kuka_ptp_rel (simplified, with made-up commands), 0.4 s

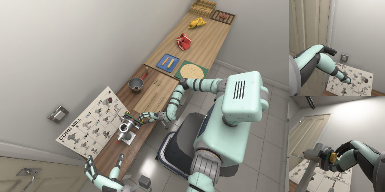R joints 57 21 -83 107 99 72 -74, 416 151 168, 58 76 -28, 44 0 90, 36, tips 13 14 104, 17 64 105, 3 63 105. L joints -13 87 72 114 116 -80 99, 374 420 514, 61 -61 -50, -77 -60 -22, 81, tips 13 10 103, 18 -89 104, 3 -89 105. Torso joints 295. Base. Camera 244 391 982, 27 -43 -86, -85 -53 0

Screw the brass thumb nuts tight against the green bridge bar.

R: PTP_REL {A1 -0.75, A2 -0.60, A3 -0.77, A4 -2.54, A5 -7.71, A6 -0.29, A7 1.17}
R: GRIP(37.4)
R: SET_index({index_x 0.4, index_y 1.9, index_z 0.0})
R: SET_middle({middle_x 0.3, middle_y 1.0, middle_z 0.4})
L: PTP_REL {A1 0.01, A2 0.17, A3 -0.42, A4 -0.17, A5 -0.21, A6 0.38, A7 -0.17}
